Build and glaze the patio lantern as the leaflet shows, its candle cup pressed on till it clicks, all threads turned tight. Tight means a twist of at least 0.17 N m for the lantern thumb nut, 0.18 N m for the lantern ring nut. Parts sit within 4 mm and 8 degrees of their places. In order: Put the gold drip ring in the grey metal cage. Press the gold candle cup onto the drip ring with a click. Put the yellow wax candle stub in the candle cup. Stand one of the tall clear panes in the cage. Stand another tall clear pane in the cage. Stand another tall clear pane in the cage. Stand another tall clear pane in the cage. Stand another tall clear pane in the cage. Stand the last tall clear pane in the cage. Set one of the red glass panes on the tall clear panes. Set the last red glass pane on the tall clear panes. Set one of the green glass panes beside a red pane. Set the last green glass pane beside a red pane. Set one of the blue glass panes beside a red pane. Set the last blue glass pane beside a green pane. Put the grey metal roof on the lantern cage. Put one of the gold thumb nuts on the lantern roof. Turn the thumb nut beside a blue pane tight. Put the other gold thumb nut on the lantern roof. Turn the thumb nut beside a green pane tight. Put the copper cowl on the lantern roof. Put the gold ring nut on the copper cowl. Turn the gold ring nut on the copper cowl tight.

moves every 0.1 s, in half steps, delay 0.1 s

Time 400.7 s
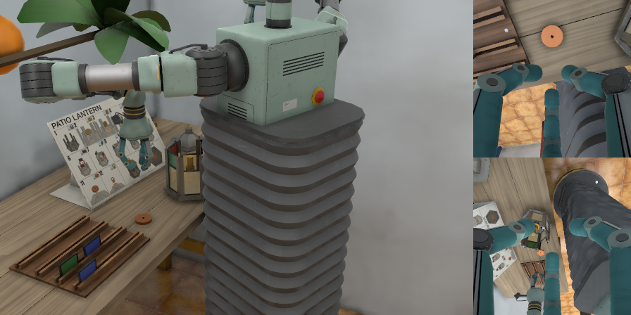C525 R519585669500600500540500408043t500470647i526515647m474515646e580550695 L431664582501600501513499599025t500520646i518489647m483490647e394585529

L430548354498420502500
L428552352500420502500
L430552352500420502500
L430552352500420502500
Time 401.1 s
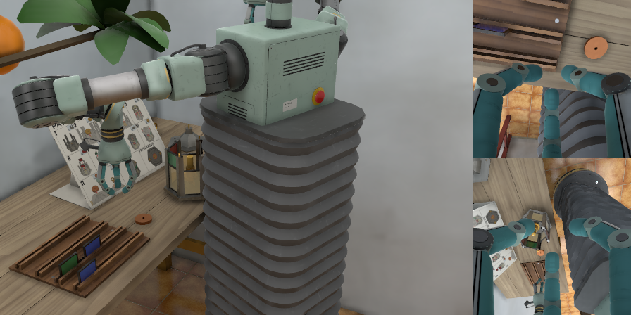C525 R519585669500600500540500408043t500470647i526515647m474515646e580550695 L419672559500600500470500596025t500520646i518489647m483490647e402587499

L430552354498420500500e579484388
L430552354498420500500e574484406
L430550356500422500500e571490424
L433546364500426502500e559492439
